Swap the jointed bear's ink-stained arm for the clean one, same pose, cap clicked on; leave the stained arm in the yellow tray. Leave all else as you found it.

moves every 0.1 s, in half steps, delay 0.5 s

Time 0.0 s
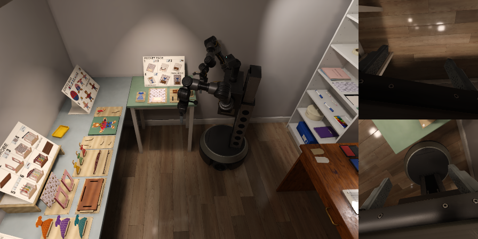C545 R551798653500600500525500597110e570715714 L507776537500600500475500403110e570712535

hold
R500498500 L500498500
R500492500e500492500 L500492500e500492500
R500484500e500484500 L500484500e500484500
R502476501e500474500 L502474501e501474498
R502468501e500468500 L502468501e501468498
R500462500e500462500 L500460500e500462500
R500454500e502458501 L500454500e499458504
R500448500e504454501 L500448500e499452509
R502450501e504454501 L502452501e499454504
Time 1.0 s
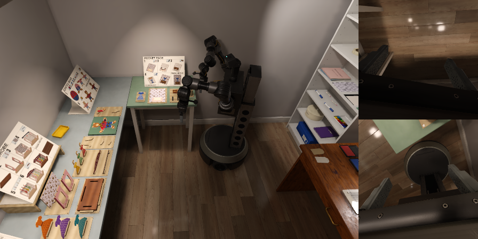C545 R551796653500600500525500597110e570713714 L507774537500600500475500403110e570711536

R502454501e502456501 L502454501e499456502
R500458500e500458500 L500458500e500458500
R498460499e500460500 L498460499e500458500
R500458500e500458500 L500458500e500458500
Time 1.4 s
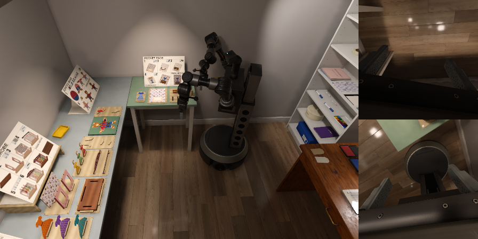C545 R551788653500600500525500597110e571705714 L507766537500600500475500403110e570703536

R500456500e500456500 L500456500e500456500
R502456501e500456500 L502454501e500456500
R500458500e500458500 L502458501e498458499
R499460502e499460502 L499460502e499460497
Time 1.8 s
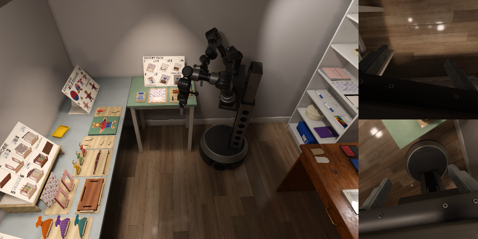C545 R551778653500600500525500597110e571696714 L507756537500600500475500403110e570693537

R499458502e500458500 L500458500e500458500
R500458500e500458500 L500458500e500456500
R502460501e498460499 L500460500e501458498
R502458501e500458500 L500456500e500458500
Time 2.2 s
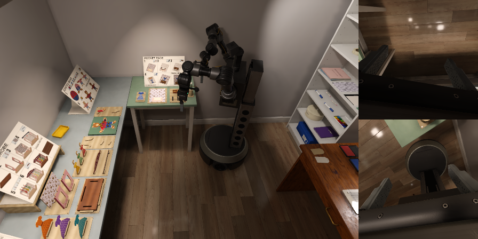C545 R551769653500600500525500597110e571686714 L507747537500600500475500403110e570684537

R500458500e500458500 L500458500e500458500
R500456500e500456500 L500456500e500458500
R500458500e498458499 L502458501e499458497
R500456500e500456500 L502456501e500458500
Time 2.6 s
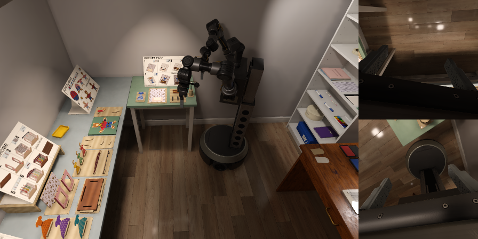C545 R551761653500600500525500597110e571677714 L507739537500600500475500403110e570675537

R500458500e500458500 L500456500e499458502
R500456500e502456501 L500456500e501456503
R500458500e500458500 L499458502e500458500
R502458501e500458500 L500458500e500458500
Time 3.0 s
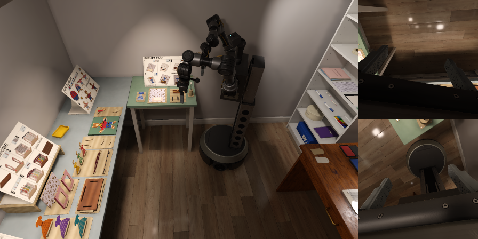C545 R551751653500600500525500597110e571668714 L507729537500600500475500403110e570666537

R502460501e497460501 L500460500e499460497
R500460500e500458500 L502460501e501458498
R500458500e500458500 L502458501e500458500
R500456500e500458500 L500456500e500458500
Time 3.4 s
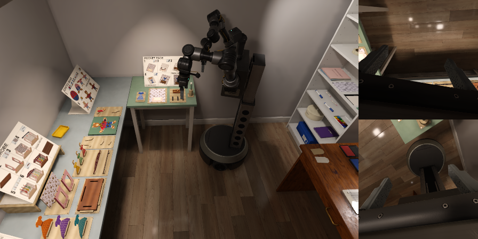C545 R551741653500600500525500597110e571659714 L507719537500600500475500403110e570657537

R500458500e500458500 L500458500e500458500
R500460500e500458500 L500460500e500460500
R502464501e497462501 L500464500e501462496
R502470501e493464500 L500470500e499464490
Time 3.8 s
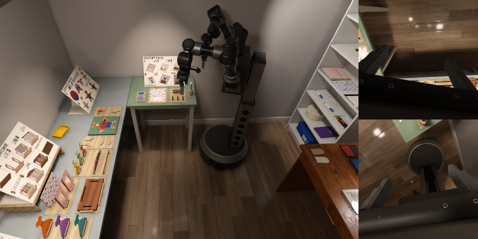C545 R551733653500600500525500597110e571650714 L507711537500600500475500403110e570648537

R500480500e494474501 L502478501e501474491
R500488500e498484499 L500486500e501486496
R500494500 L500494500
hold
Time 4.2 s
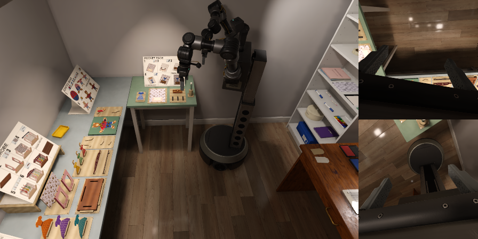C545 R551724653500600500525500597110e571641714 L507702537500600500475500403110e570639537

hold
hold
hold
B500500504
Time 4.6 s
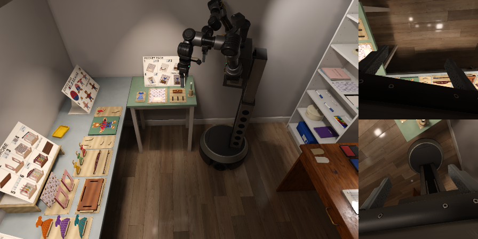C545 R551719653500600500525500597110e570636714 L507697537500600500475500403110e570633535

B500500511
B500500519
B500500525
L502500497 B500500532
B500500539
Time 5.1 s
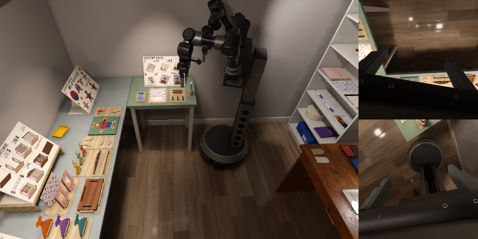C545 R551719653500600500525500597110e570635714 L507697537500600500475500403110e570633535

B500500546
L503498499 B500500551
B500500557
R501500498 B500500563
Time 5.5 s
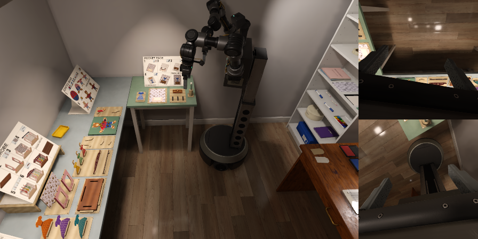C545 R551719649500600500520500598110e567635711 L512697532500600500480500402110e575633532

B500500568
B500500572
L501500498 B500500576
B500500579
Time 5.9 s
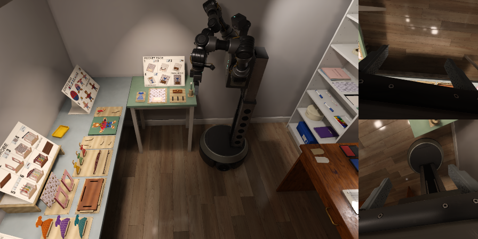C545 R550719638500600500507500600110e558635702 L528697517500600500493500400110e591633526

B500500581
B500500582
R502498501 L502498501 B500500585
B500500585
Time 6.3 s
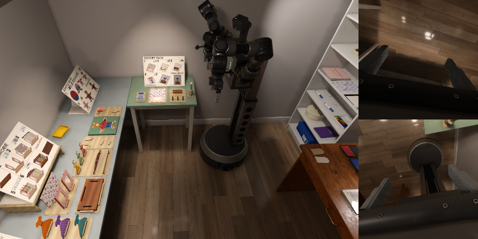C545 R553719623500600500487500599110e548635687 L555697499500600500513500401110e614633521

B500500585
B500500585
B500500584
B500500583
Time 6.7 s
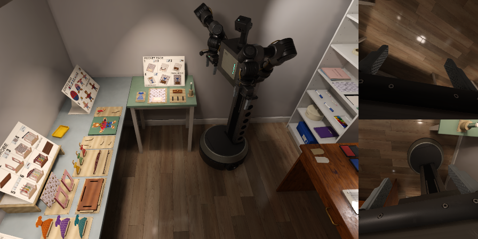C545 R560719605500600500464500593110e540635666 L592697485500600500537500407110e644633521

B500500580
B500500577
B500500573
B500500569
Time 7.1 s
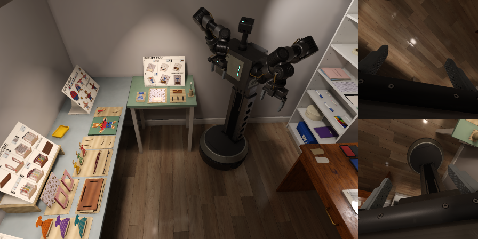C545 R572719589500600500441500581110e537635643 L632697481500600500559500419110e674633528

B500500565
B500500560
L497500501 B500500554
R497500501 B500500547
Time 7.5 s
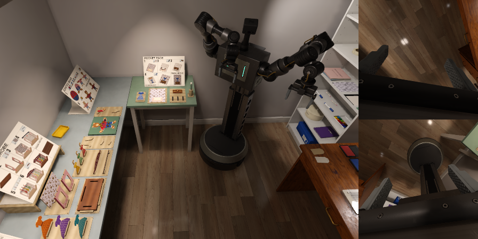C545 R586719576500600500424500565110e540635620 L671697486500600500576500436110e700633542

B500500541
L497498501 B500500535
B500500529
L497498501 B500500521
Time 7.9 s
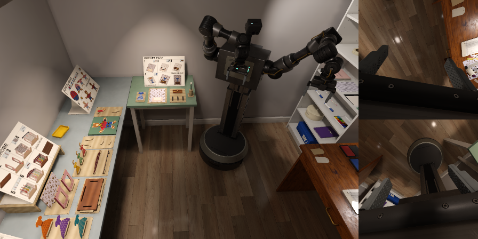C545 R600719569499600500412500548110e546635603 L701697498500600500588500452110e718633558

B500500514
R497500501 L496500499 B500500507
B502500500
B506500494
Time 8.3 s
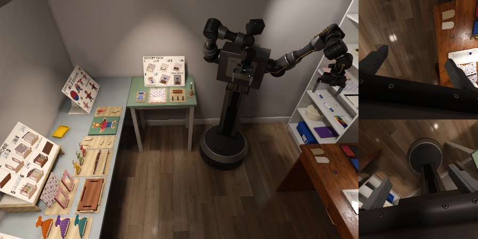C545 R610719566499600500407500537110e551635593 L719697508500600500593500463110e728633570

B512500487
B517500481
B523500476
L494500494 B529499470
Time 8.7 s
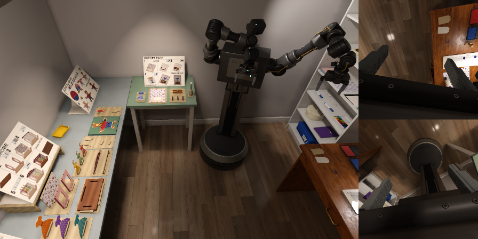C545 R613719565499600500405499533110e553635589 L725697512500600500595500468110e732633575

B534499464
L495500497 B539499460
L495500497 B544498457
B548498451
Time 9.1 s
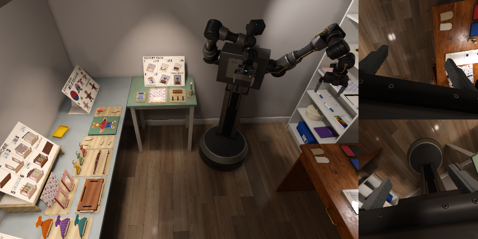C545 R609719562499600500406500535110e550635588 L719697505500600500594500465110e728633567

B552497447
R496500499 B557497443
B560497440
B563496437
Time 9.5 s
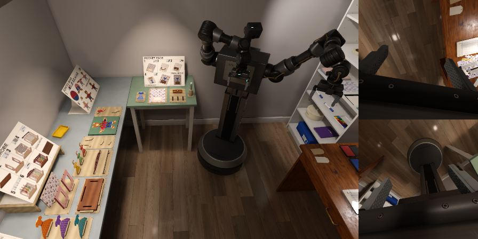C545 R596719551499600500411500545110e540635583 L699697483500600500590500455110e714633544

B566496433
L496498502 B569495431
B570495430
B573495427
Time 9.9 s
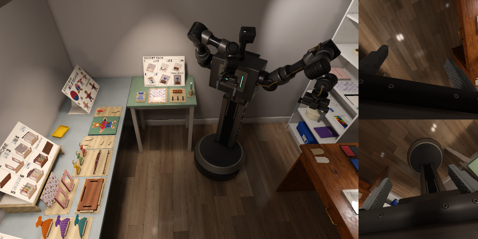C545 R573719537499600500419499558110e523635577 L664697454500600500581500442110e689633511

B573495428
B575495425
B575494425
L497498505 B575494425
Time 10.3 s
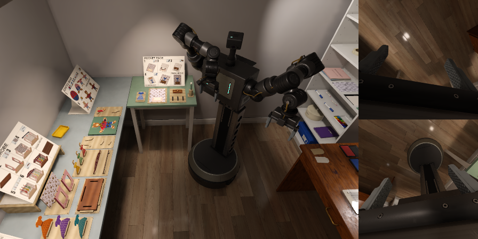C545 R541719524499600500432499573110e500635574 L614697425500600500568500427110e650633477

B574494426
B573495428
B571495429
B570495431
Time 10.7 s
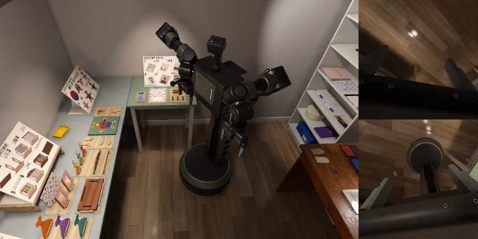C545 R504719518500600500450499587110e474635576 L552697405500600500550500413110e599633448

B568495432
B565495436
B562496438
B560496442
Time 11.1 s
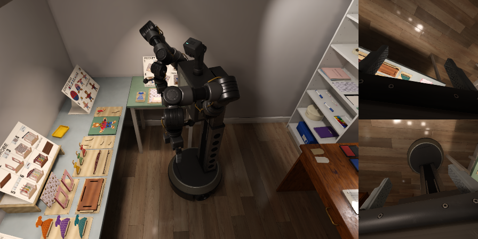C545 R464719521500600500471499596110e450635584 L486697400500600500529500404110e541633431

L504498501 B555496446
B552497449
B547497455
B542498459
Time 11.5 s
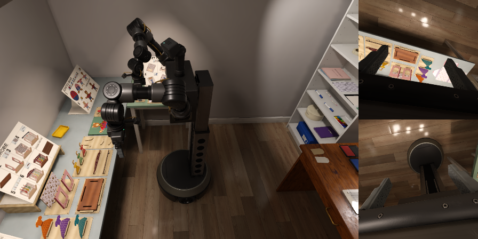C545 R431719531500600500492499600110e429635596 L426697408500600500509500400110e487633427

B537498465
B532498471
B527499477
L506498499 B521499484
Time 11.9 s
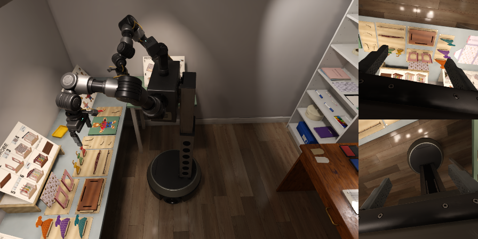C545 R404719545500600500509500600110e414635609 L379697424500600500491500400110e442633432

R505498496 L508498496 B516499488
B510499491
B505499496
B508499495
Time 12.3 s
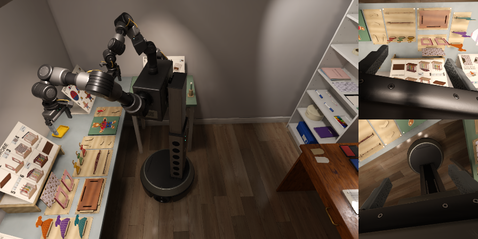C545 R388719557500600500521500598110e406635619 L348697440500600500479500402110e412633441

B520499490
B535499486
B547499486
B553499484
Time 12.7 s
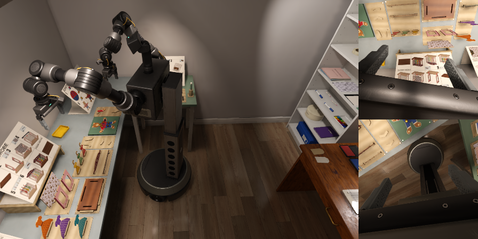C545 R382719562500600500525500597110e402635623 L337697447500600500475500403110e400633445

B553499484
B546500487
B533500493
B517500498
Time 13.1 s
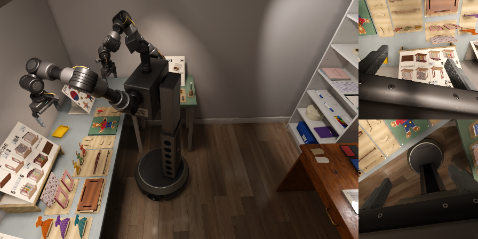C545 R377718566499600501529500596110e397635627 L328696453499600500471500404110e389633449

hold
hold
hold
hold
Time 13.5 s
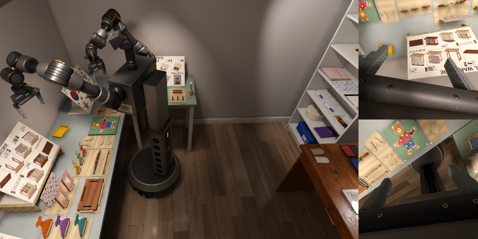C545 R353719579501600500535500594110e381635638 L297697469501600500465500406110e361633460

hold
hold
R502500501
hold
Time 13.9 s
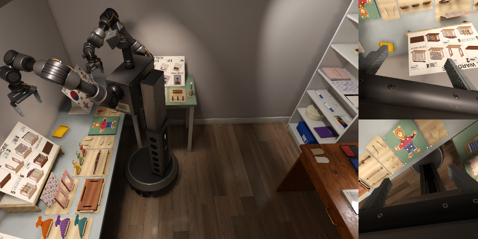C545 R351719580500600500534500594110e376635639 L295697470500600500466500406110e358633462

hold
hold
R497508501500510500460 L496514495502516501460e508498496
R496516499500520500460 L495530485503534502460e513504484
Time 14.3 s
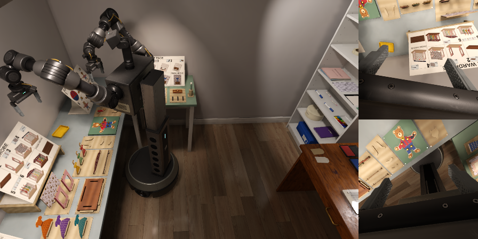C545 R350719581500600500535500594110e377635639 L294697471500600500465500406110e357633462

R495526497500532500460 L497544479505546503460
R496532492500544500460 L497552476506554506460
R492542490500556500460 L494562480507564507460
R491550492500566500460 L493568486508570510460
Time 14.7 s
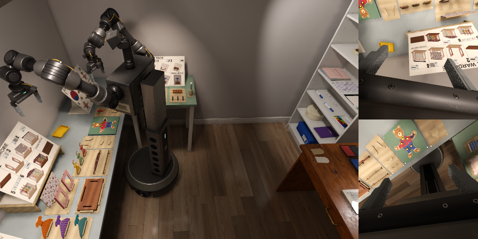C545 R351719580500600501535500594110e377635639 L295697470500600500465500406110e357633462

R489556495500572500461 L493578496510576514460
R487558494500574500500 L495582504512580518460
R489558491500576500500 L497584512513582520500
R491558489500578500500 L497586519513582523500
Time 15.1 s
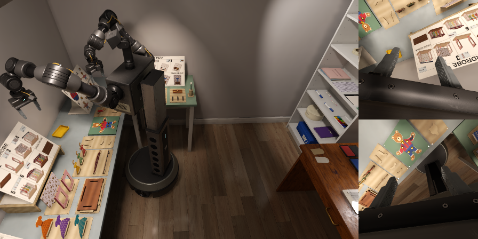C545 R350724580500600500555500583079e373639639 L294705467498600503437501422069e359636456

R491558492500578500500 L499586531511580527500
R490558493499576502500e469542489 L500586540512578529500
R490556493499576502500e473540487 L501582549514576533500
R491556492500576500500 L506580557515574536500e500580457
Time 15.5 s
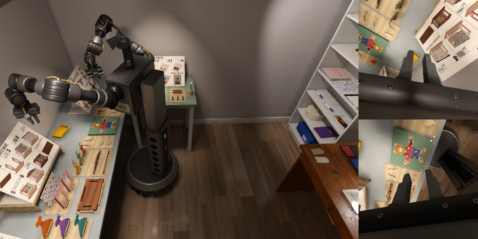C545 R348735578500600501589500545025e364647637 L293721465493599513406498467012e360647442

R489558491500576500500 L509578563513572538500
R489558491500576500500 L509576566512568539500
R488558492500576500500 L512572573513564542500
R488556492500576500500 L517568576512558544500
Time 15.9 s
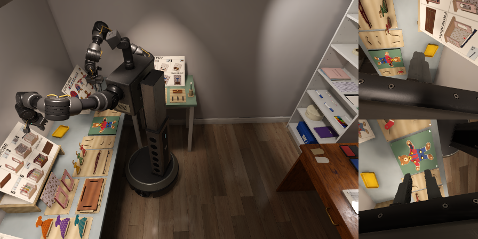C545 R346748576500600500599500490025e356657634 L292740471487595528405480524000e361662430

R490558493500576500500 L523562578510554543500
R490558493499578502500 L526558580509552544500
R491556492499576502500 L528554581509548544500
R491558492500576500500 L533554581509544544500
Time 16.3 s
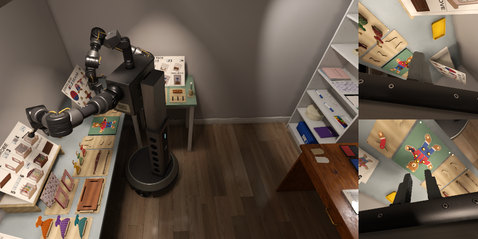C545 R343760574500600500578500438025e349667631 L293757484482587546439453564000e359680422

R490558493500576500500 L534550580507540543500
R488558492502576501500e488552485 L538546577507536543500
R489558491502576501500e490552486 L540544574504534541500
R491558492500576500500e492556487 L544544572501530542500
